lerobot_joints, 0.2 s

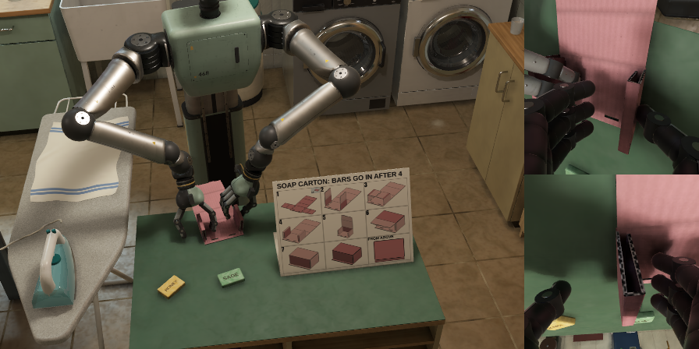R joints 82 47 -123 125 -40 -53 58, 456 -181 30, 51 6 -86, -5 100 4, 80, tips 0 -50 145, 23 47 147, 0 47 147, -23 47 147. L joints 87 21 -115 106 -40 -6 82, 440 -52 61, 1 -43 -90, -3 90 -43, 39, tips 0 32 146, 23 -25 147, 0 -25 146, -23 -25 147. Torso joints 796. Base. Camera 1970 -325 1561, -73 18 -66, 27 96 -4
{"right_j1.pos": 81.9, "right_j2.pos": 46.8, "right_j3.pos": -123.0, "right_j4.pos": 125.3, "right_j5.pos": -40.0, "right_j6.pos": -53.0, "right_j7.pos": 58.0, "right_grip.pos": 63, "right_thumb_x.pos": 0.0, "right_thumb_y.pos": -50.1, "right_thumb_z.pos": 145.0, "right_index_x.pos": 23.0, "right_index_y.pos": 46.7, "right_index_z.pos": 146.8, "right_middle_x.pos": 0.0, "right_middle_y.pos": 47.3, "right_middle_z.pos": 147.1, "right_ring_x.pos": -23.0, "right_ring_y.pos": 47.4, "right_ring_z.pos": 146.7, "left_j1.pos": 87.4, "left_j2.pos": 21.0, "left_j3.pos": -115.3, "left_j4.pos": 105.9, "left_j5.pos": -39.8, "left_j6.pos": -6.0, "left_j7.pos": 81.7, "left_grip.pos": 31, "left_thumb_x.pos": 0.0, "left_thumb_y.pos": 32.4, "left_thumb_z.pos": 145.6, "left_index_x.pos": 23.0, "left_index_y.pos": -24.7, "left_index_z.pos": 146.6, "left_middle_x.pos": 0.0, "left_middle_y.pos": -24.7, "left_middle_z.pos": 146.5, "left_ring_x.pos": -23.0, "left_ring_y.pos": -25.1, "left_ring_z.pos": 146.7, "t1.pos": 796.4, "forward.pos": 0.0, "left.pos": 0.0, "turn_left.pos": 0.0}

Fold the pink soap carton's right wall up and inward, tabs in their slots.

{"right_j1.pos": 81.0, "right_j2.pos": 44.9, "right_j3.pos": -123.3, "right_j4.pos": 123.9, "right_j5.pos": -41.9, "right_j6.pos": -54.6, "right_j7.pos": 59.4, "right_grip.pos": 63, "right_thumb_x.pos": 0.0, "right_thumb_y.pos": -50.5, "right_thumb_z.pos": 145.1, "right_index_x.pos": 23.0, "right_index_y.pos": 48.5, "right_index_z.pos": 148.7, "right_middle_x.pos": 0.0, "right_middle_y.pos": 47.7, "right_middle_z.pos": 147.1, "right_ring_x.pos": -23.0, "right_ring_y.pos": 47.7, "right_ring_z.pos": 146.7, "left_j1.pos": 87.2, "left_j2.pos": 20.7, "left_j3.pos": -115.2, "left_j4.pos": 105.5, "left_j5.pos": -39.4, "left_j6.pos": -5.8, "left_j7.pos": 81.6, "left_grip.pos": 18, "left_thumb_x.pos": 0.0, "left_thumb_y.pos": 21.9, "left_thumb_z.pos": 144.1, "left_index_x.pos": 23.0, "left_index_y.pos": -24.5, "left_index_z.pos": 146.7, "left_middle_x.pos": 0.0, "left_middle_y.pos": -24.6, "left_middle_z.pos": 146.4, "left_ring_x.pos": -23.0, "left_ring_y.pos": -24.7, "left_ring_z.pos": 146.7, "t1.pos": 795.5, "forward.pos": 0.0, "left.pos": 0.0, "turn_left.pos": 0.0}
